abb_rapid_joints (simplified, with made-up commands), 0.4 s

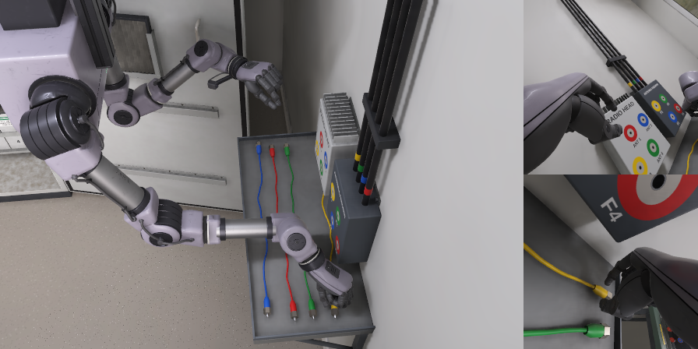R joints 21 4 66 -33 -54 23, 591 -410 26, -5 -40 -91, 95 -31 9, 13, tips 15 27 124, 22 66 125, 5 43 74, -11 40 66, -27 37 60. L joints -2 -6 130 60 -59 -49, 491 60 276, 58 -60 -55, -34 43 -83, 13, tips 15 -27 125, 22 -66 125, 5 -44 74, -11 -40 66, -27 -37 60. Torso joints 557. Base. Camera 379 -912 1211, 4 62 -79, 100 -9 -1
T_ROB_R: MoveAbsJ [20.6,4.5,66.3,-33.1,-54.5,22.7], v10, fine, tool0;
T_ROB_R: g_MoveTo 12.6;
T_ROB_R: Set_thumb [15.2,27.3,123.9];
T_ROB_R: Set_index [22.2,66.4,125.2];
T_ROB_R: Set_middle [5.0,43.4,74.2];
T_ROB_R: Set_ring [-11.3,40.0,66.0];
T_ROB_R: Set_little [-27.0,37.5,59.6];
T_ROB_L: MoveAbsJ [-1.9,-5.8,130.2,60.4,-59.0,-49.5], v10, fine, tool0;
T_ROB_L: g_MoveTo 13.1;
T_ROB_L: Set_thumb [15.2,-26.7,124.7];
T_ROB_L: Set_index [22.2,-66.0,125.2];
T_ROB_L: Set_middle [5.0,-43.8,74.2];
T_ROB_L: Set_ring [-11.3,-40.1,66.3];
T_ROB_L: Set_little [-27.0,-37.3,59.7];
Set_torso [557.3];
Set_base [0.0,0.0,0.0];

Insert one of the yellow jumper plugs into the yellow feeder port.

T_ROB_R: MoveAbsJ [20.4,4.4,64.0,-34.9,-52.2,24.8], v30, fine, tool0;
T_ROB_R: g_MoveTo 6.8;
T_ROB_R: Set_thumb [15.2,31.3,123.9];
T_ROB_R: Set_index [22.2,62.4,125.2];
T_ROB_R: Set_middle [5.0,43.5,74.7];
T_ROB_R: Set_ring [-11.3,39.2,66.1];
T_ROB_R: Set_little [-27.0,38.3,59.7];
T_ROB_L: MoveAbsJ [-2.0,-5.8,130.2,60.4,-59.0,-49.4], v10, fine, tool0;
T_ROB_L: g_MoveTo 13.0;
T_ROB_L: Set_thumb [15.3,-26.8,124.8];
T_ROB_L: Set_index [21.9,-66.2,125.2];
T_ROB_L: Set_middle [5.0,-44.1,74.0];
T_ROB_L: Set_ring [-11.3,-40.1,66.4];
T_ROB_L: Set_little [-27.0,-37.3,58.9];
